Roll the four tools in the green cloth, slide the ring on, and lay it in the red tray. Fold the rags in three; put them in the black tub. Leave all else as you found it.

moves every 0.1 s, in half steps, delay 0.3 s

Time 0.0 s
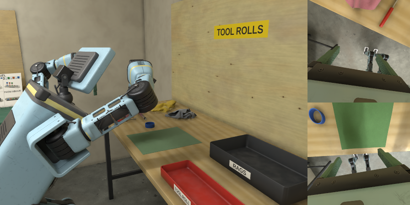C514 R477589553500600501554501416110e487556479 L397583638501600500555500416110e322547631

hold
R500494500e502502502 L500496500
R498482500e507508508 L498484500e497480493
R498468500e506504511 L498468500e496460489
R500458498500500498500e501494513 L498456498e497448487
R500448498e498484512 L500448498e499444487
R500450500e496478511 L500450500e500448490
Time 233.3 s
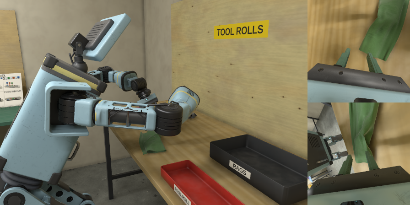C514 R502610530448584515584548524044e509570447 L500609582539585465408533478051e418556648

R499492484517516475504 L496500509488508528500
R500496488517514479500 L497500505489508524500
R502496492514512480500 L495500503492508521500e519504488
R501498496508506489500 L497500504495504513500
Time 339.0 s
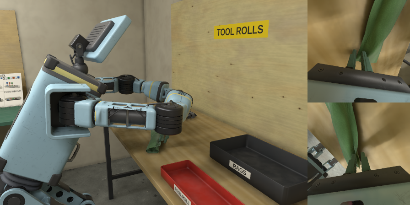C514 R507623527466594502594534494014e510569450 L511626571470595502405470506015e457562600

R508478502500500490500 L508474502499500494500
R506474501499500487505 L505478503497500495508
R506474501500502490500 L502480511495500495500
R503480505502500490508 L498484520493500492505
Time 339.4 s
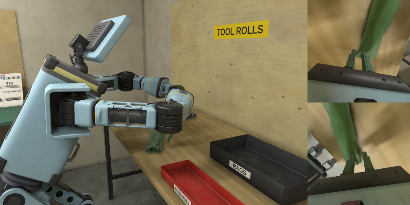C514 R509620527470595502595530494025e510567450 L513619571475597502403475506019e457558601

R498484508502500490500 L492484527493498492500
R493484515504500489509 L488484536491498492506
R490486520506502489500e501482504 L483484543489498492500e464484564
R486486526509502488508 L480484547488500489505
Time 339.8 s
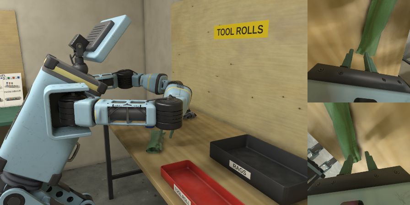C514 R510615528477597502597523494038e510564450 L513616574479598499402479507032e454556608

R481486531509500488500 L480486547488500489500
R481488533509500488508 L480486549488498491506
R481490533511502488500 L478488547486498491500
R481490531511502488509 L479490543486498491505
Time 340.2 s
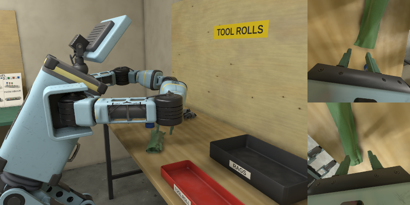C514 R507612532486599507599515494055e510561452 L509613583487599491401487508043e446554623

R484490529511502488500 L482490537488498491500e456500546
R489492524510500490508 L488492528489500492506e469500532
R490496516510500492500 L492496517489500494500e477504524
R494500509508500493500 L496500509493498496500
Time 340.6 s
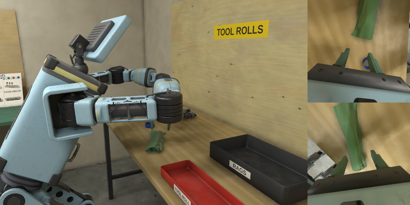C514 R503610539495599514600506494072e510559455 L505610593494598480400495507054e436554634

L499496504
hold
R500500500 L500500500500500500500
hold
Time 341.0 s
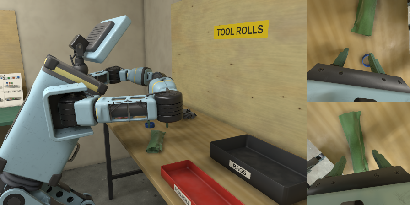C514 R502609543502598521600500494080e511559455 L504609597498597474400500506060e433555638

L500502502504504499500
L497502504511512498500
L494502507515518497503
L494504511519522496500
L491506512524526495505
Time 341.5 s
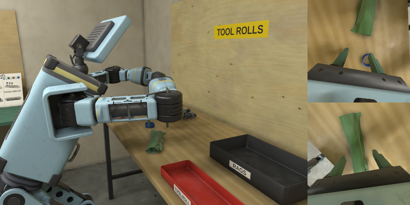C514 R502609543501598521600500494080e511559455 L503609597498597478401500510060e433554638

L487506514524528493500
L487506516524528493500
L486508518526528493500
L489508516524528491503e489482506
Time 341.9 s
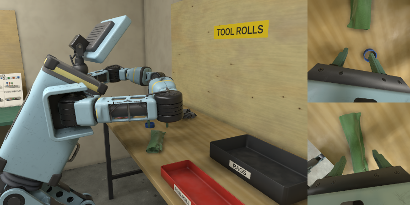C514 R502609543501598521600500494080e511559455 L502610599499600492403501526065e433552638

L487508516523528488500
L487506516523526488500
L489508512521524488500
L490506510519524488503
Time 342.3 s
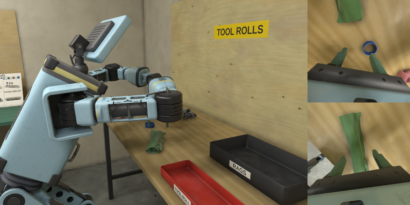C514 R502609543501598521600500494080e511559455 L499612603506599510411501546068e431549639

L488506510517524485500
L488506508516526481500
L487508505517526479500
L485508505517526479500
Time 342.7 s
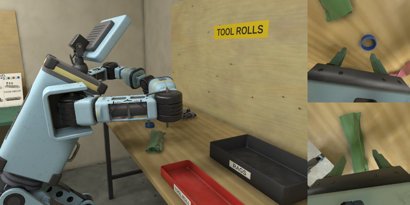C514 R502609543501598521600500494080e511559455 L496614606520595524423500564071e427548641

L483510505517528479500e472500517
L485510505517528479503
L485510503516526481500
L485510501514524480500
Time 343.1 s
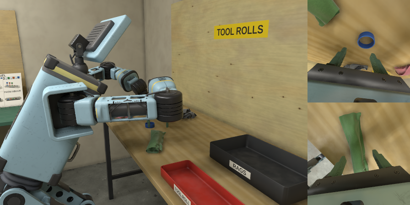C514 R502609543501598521600500494080e511559455 L493615607538588529435503576071e421548646

L487510501512522482500
L487512501509518486500
L490512500509514488500
L494512499506510491500
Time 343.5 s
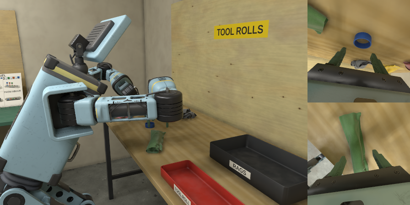C514 R502609543501598521600500494080e511559455 L490617608556577530452501588074e415551650

L498514500
L500516500
L504518503500500500500
L505520503
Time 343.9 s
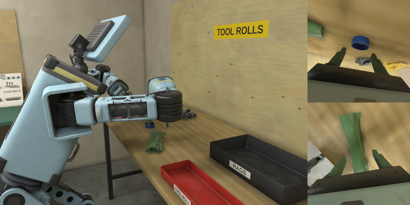C514 R502609543501598521600500494080e511559455 L488620608565571528460500592074e412554652

L507520504
L507516504
L506510501
L504506501
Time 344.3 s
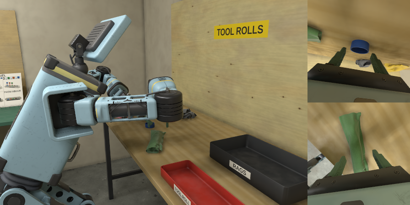C514 R502609543501598521600500494080e511559455 L489625608565571528461500592074e413557651

hold
hold
hold
L500500500
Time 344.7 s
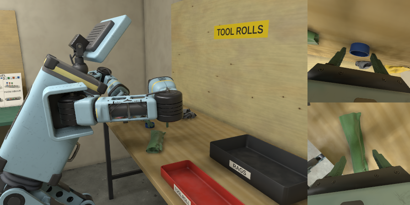C514 R502609543501598521600500494080e511559455 L490626609565571528460500592074e414558651

L502502500
L502506500
L504508501
L504508503500500500497
hold
L502504500
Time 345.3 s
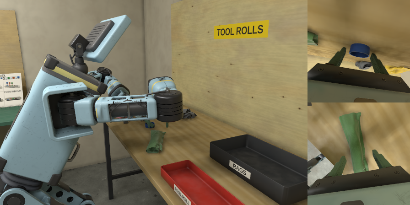C514 R502609543501598521600500494080e511559455 L491627609565571528460500592074e414558651

hold
L500500500
hold
hold
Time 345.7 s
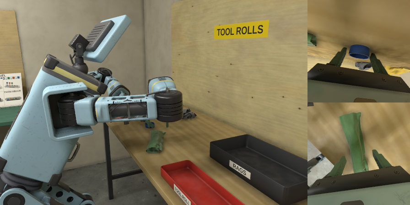C514 R502609543501598521600500494080e511559455 L491628609565571528461500592071e415559651

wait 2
L502500500500500500495
L502502500
L500502500500500500494
hold
L500500500500500500494
hold
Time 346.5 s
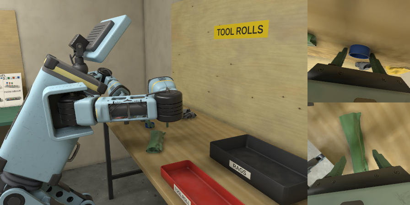C514 R502609543501598521600500494080e511559455 L491628609565571528461500592062e415559651

L500500500500500500497
L500500500500500500494
hold
L500500500500500500494
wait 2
